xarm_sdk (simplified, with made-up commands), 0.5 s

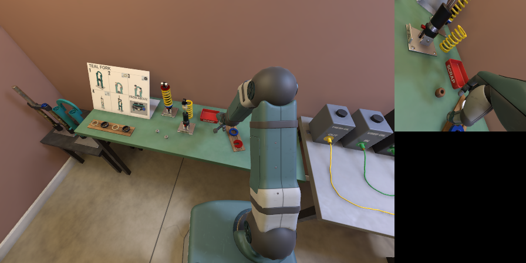R 611 55 62, 8 -18 -98, 94 34 2, 27, tips 15 18 125, 16 76 125, 6 44 75. Base. Camera 14 176 798, 60 3 -80, 4 -100 0
arm.set_servo_cartesian([611.3, 55.3, 62.4, 179.1, 11.7, 109.9])
arm.set_gripper_position(241)
arm.move_thumb(15.3, 17.6, 124.7)
arm.move_index(15.5, 75.9, 125.3)
arm.move_middle(6.3, 43.8, 74.5)
base.move(0.0, 0.0, 0.0)

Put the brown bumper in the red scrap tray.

arm.set_servo_cartesian([599.6, 105.7, 56.1, 180.1, 29.2, 135.7])
arm.set_gripper_position(239)
arm.move_thumb(15.4, 18.4, 124.2)
arm.move_index(15.5, 76.1, 125.3)
arm.move_middle(6.3, 43.8, 74.6)
